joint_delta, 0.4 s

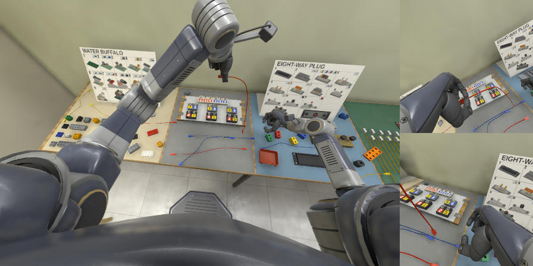R joints 80 47 -88 84 75 -49 3, 510 -280 131, -1 50 -87, 100 0 -1, 12, tips 17 28 106, 18 66 108, 6 43 75, -10 40 66, -21 39 60. L joints -1 72 -46 92 32 -110 61, 508 -45 409, 0 -17 -99, -100 0 0, 0, tips 18 -36 107, 19 -52 108, 7 -45 63, -10 -43 56, -22 -42 51. Torso joints 650. Base. Camera 100 4 731, 49 5 -87, 9 -100 0

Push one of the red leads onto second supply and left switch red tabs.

R500498499498499502497501t500499500i500500500m501500500r500500500l500500500 L497505503497501497500501t500495498i501506496m500501500r500501500l501501501
